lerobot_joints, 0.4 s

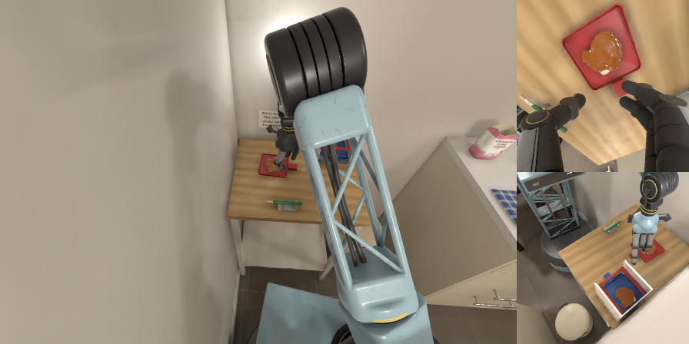R joints -41 41 -25 99 17 45 35, 691 245 82, 0 -7 -100, 89 -45 3, 60, tips 0 -43 176, 30 40 178, 0 40 178, -30 125 157. Torso joints 514. Camera 15 222 811, 62 14 -77, 22 -98 0
{"j1.pos": -40.8, "j2.pos": 40.7, "j3.pos": -24.9, "j4.pos": 99.5, "j5.pos": 17.3, "j6.pos": 45.5, "j7.pos": 35.4, "grip.pos": 39, "thumb_x.pos": 0.0, "thumb_y.pos": -42.7, "thumb_z.pos": 175.6, "index_x.pos": 30.3, "index_y.pos": 40.2, "index_z.pos": 177.8, "middle_x.pos": 0.0, "middle_y.pos": 40.2, "middle_z.pos": 178.1, "ring_x.pos": -30.3, "ring_y.pos": 124.7, "ring_z.pos": 157.0, "t1.pos": 514.3}

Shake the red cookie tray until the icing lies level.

{"j1.pos": -32.9, "j2.pos": 43.2, "j3.pos": -19.6, "j4.pos": 97.4, "j5.pos": 15.6, "j6.pos": 41.6, "j7.pos": 19.5, "grip.pos": 40, "thumb_x.pos": 0.0, "thumb_y.pos": -42.5, "thumb_z.pos": 175.6, "index_x.pos": 30.3, "index_y.pos": 40.4, "index_z.pos": 177.8, "middle_x.pos": 0.0, "middle_y.pos": 40.5, "middle_z.pos": 178.1, "ring_x.pos": -30.3, "ring_y.pos": 124.9, "ring_z.pos": 157.3, "t1.pos": 514.4}
